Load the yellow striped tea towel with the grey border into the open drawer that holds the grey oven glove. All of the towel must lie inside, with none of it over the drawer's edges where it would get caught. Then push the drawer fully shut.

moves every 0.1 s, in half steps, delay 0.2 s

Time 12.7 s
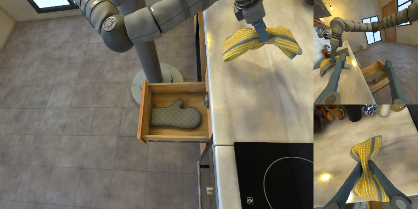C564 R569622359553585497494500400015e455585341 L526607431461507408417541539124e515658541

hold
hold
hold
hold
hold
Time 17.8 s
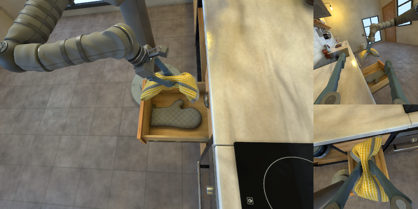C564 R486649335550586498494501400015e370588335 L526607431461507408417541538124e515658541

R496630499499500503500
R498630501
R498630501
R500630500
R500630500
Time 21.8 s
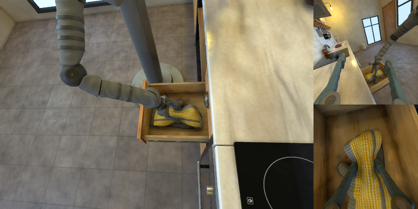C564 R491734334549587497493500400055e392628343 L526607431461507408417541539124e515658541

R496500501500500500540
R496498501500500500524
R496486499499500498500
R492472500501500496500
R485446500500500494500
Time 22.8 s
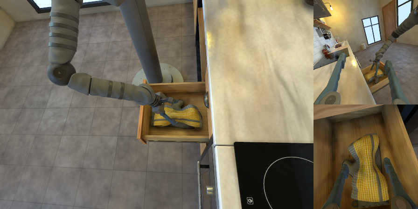C564 R486719334554584496494500400114e379617340 L526607431461507408417541539124e515658541

R413416511501500483500
R399440513499500484504
R411466511500498487500
R432486511501498491500
R450496507500498494500
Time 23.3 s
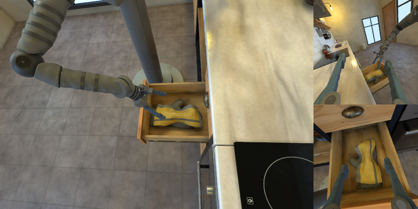C564 R469700336563577495493499400118e359598343 L526607431461507408417541539124e515658541

R456500507500500494500
R456500506
R458500507501500496503
R466500506
R473502508501498497500
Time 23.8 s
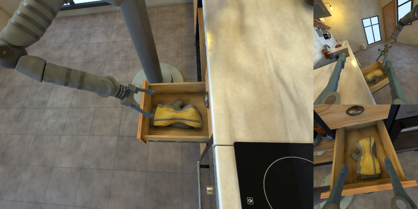C564 R458698337567574496493500400118e353592345 L526607431461507408417541539124e515658541

R478500505501500497500e481498514
R480500502499500496500
R478500503
R475500501
R477500501499500498500
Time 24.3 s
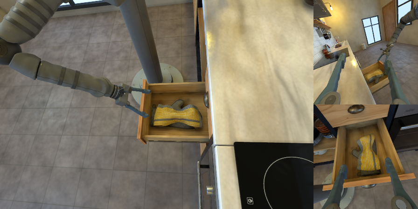C564 R452698339569573496494501400121e350590347 L526607431461507408417541539124e515658541

R480500502
R480500502499500498500
R478500503499500496500
R480500502
R478500503
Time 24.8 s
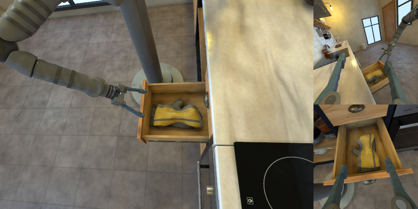C564 R447698339569572496494500400121e346590350 L526607431461507408417541539124e515658541

R470504503501500496500
R470506505
hold
hold
hold
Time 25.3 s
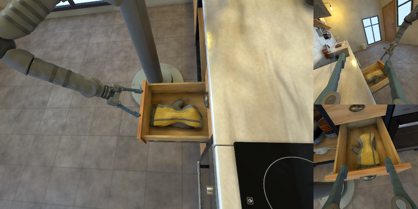C564 R442699340571570496494500400121e342590354 L526607431461507408417541539124e515658541

R497500499500500500504
R490506501499500498500
R476514503499500496500
R452526507500500492500
R434536510498500488500
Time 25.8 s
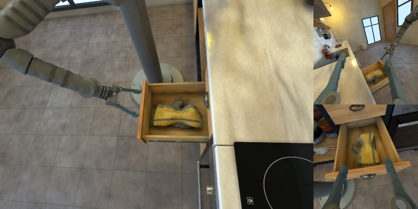C564 R440700340572569496494500400124e340591356 L526607431461507408417541539124e515658541

R428552510500500485500
R438566511500500485500e484556541
R464576507500500485500e505568522
R487578504498500488500e518574509
R504566501499500490500e524566503
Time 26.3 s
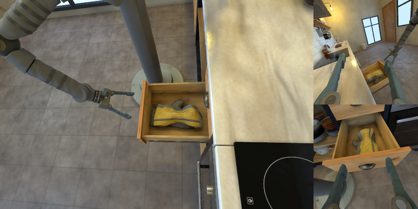C564 R427712342579561496494500400124e335601365 L526607431461507408417541539124e515658541

R508550500e523548499
R508528500499500498500e516526497
Re508510498
hold
hold
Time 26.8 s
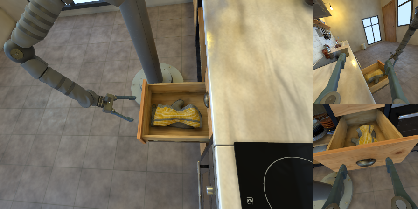C564 R428722342582557495494500400124e339611365 L526607431461507408417541539124e515658541

hold
R512500498e508500491
R527500498e514504485
R543500497e521506479
R550500499e523510480
R558500498e525512480
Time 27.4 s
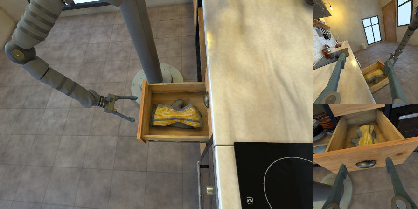C564 R432722342582557495494500400124e341612363 L526607431461507408417541539124e515658541

R564500497e529516478
R580500494e538522475
R600500492500502500500e546528473
R613498492e554536472
R619498492502502499500
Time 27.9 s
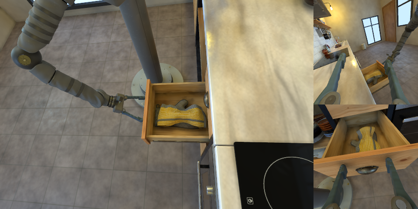C564 R447722341582558495495499400124e348616358 L526607431461507408417541539124e515658541

R621498491
R621498491
R623498491
R623498491
R623498491
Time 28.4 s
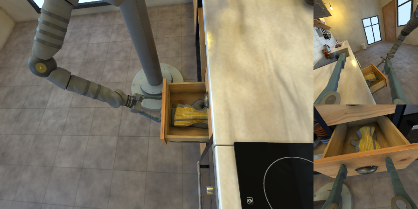C564 R472722340581558496495500400124e361625353 L526607431461507408417541539124e515658541

R623496491
R621496491
R621498491
R621498491
R618498490
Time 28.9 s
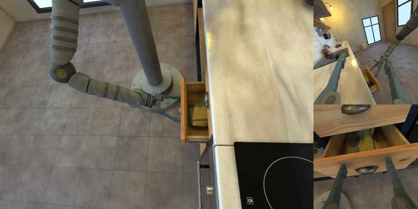C564 R498722338581558496495500400124e379633350 L526607431461507408417541539124e515658541

R606498492
R590498493
R567498494
R551498495
R539498496
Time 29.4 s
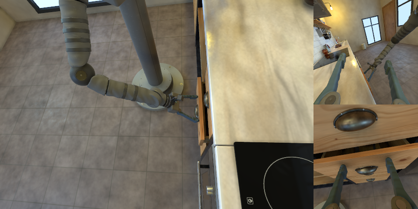C564 R519722337582558496495500400124e398637349 L526607431461507408417541538124e515658541

R532498496
R522500497
hold
hold
hold
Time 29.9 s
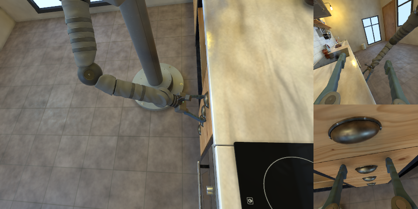C564 R525722336582557495494500400124e404637349 L526607431461507408417541538124e515658541

hold
R488496502
R473490502
R451482503
R432472505
R414464506
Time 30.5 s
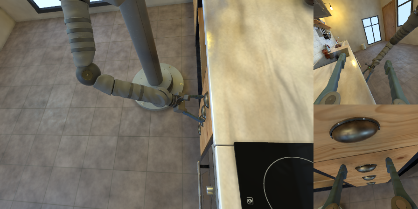C564 R521720336582558495494500400124e399637349 L526607431461507408417541539124e515658541

R401458506
R403460505
R414464506
R435472506
R453480504
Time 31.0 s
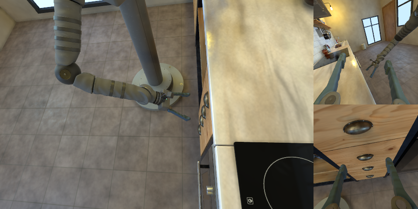C564 R502712337582558495493500400124e377631349 L526607431461507408417541539124e515658541

R475488501
hold
hold
R500500500
hold
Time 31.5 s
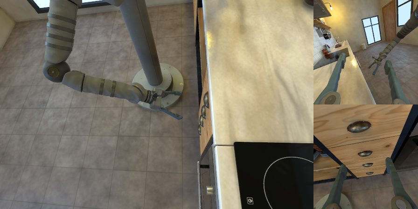C564 R495709338582557495494500400124e372628350 L526607431461507408417541539124e515658541

hold
hold
hold
hold
hold
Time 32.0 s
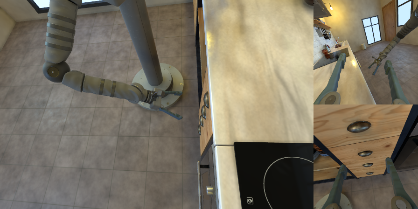C564 R495709338582557495494500400124e372628350 L526607431461507408417541539124e515658541

hold
hold
hold
hold
hold
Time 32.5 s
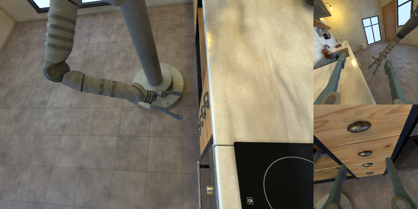C564 R495709338582557495494500400124e372628350 L526607431461507408417541539124e515658541

done
